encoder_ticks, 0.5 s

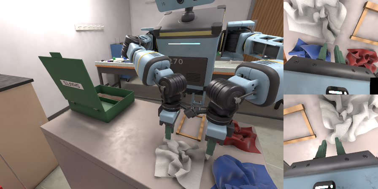R joints 118 -6 -114 60 105 -70 -27, 546 59 46, 0 0 -100, 100 0 0, 28. L joints 110 36 -98 86 86 -78 -39, 558 206 48, 0 0 -100, -100 0 0, 24. Torso joints 417. Base. Camera 943 169 420, -78 -45 -44, -48 88 -5
3388,1977,749,2729,3241,1250,1741,28,3299,2456,936,3032,3028,1155,1605,24,417,0,0,2048

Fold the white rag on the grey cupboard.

3367,1965,729,2702,3244,1270,1726,28,3275,2441,931,3003,3016,1171,1595,24,418,0,0,2048
